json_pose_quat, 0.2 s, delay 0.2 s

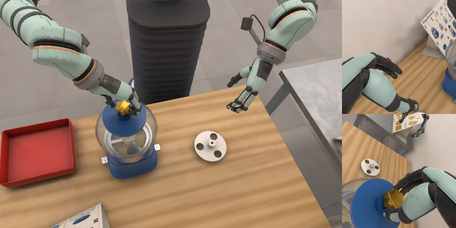R 550 -192 325, -1 -1 -100, 35 94 -1, 37, tips 13 15 105, 19 65 106, 3 64 105. L 553 80 342, -10 -42 -90, -97 23 0, 55, tips 13 -6 105, 18 -73 105, 3 -73 105. Camera 862 -159 825, -48 14 -86, 15 99 8
{"right": {"position": [0.550, -0.192, 0.325], "rotation": [0.003, -0.177, -0.984, 0.005], "gripper": 0.037, "thumb": [0.013, 0.015, 0.105], "index": [0.019, 0.065, 0.106], "middle": [0.003, 0.064, 0.105]}, "left": {"position": [0.553, 0.080, 0.342], "rotation": [0.172, 0.604, -0.767, 0.135], "gripper": 0.055, "thumb": [0.013, -0.006, 0.105], "index": [0.018, -0.073, 0.105], "middle": [0.003, -0.073, 0.105]}}

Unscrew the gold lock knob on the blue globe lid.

{"right": {"position": [0.549, -0.191, 0.324], "rotation": [0.002, -0.587, -0.810, 0.002], "gripper": 0.046, "thumb": [0.013, 0.010, 0.105], "index": [0.018, 0.069, 0.105], "middle": [0.003, 0.069, 0.105]}, "left": {"position": [0.554, 0.080, 0.342], "index": [0.018, -0.072, 0.105], "middle": [0.003, -0.074, 0.105]}}
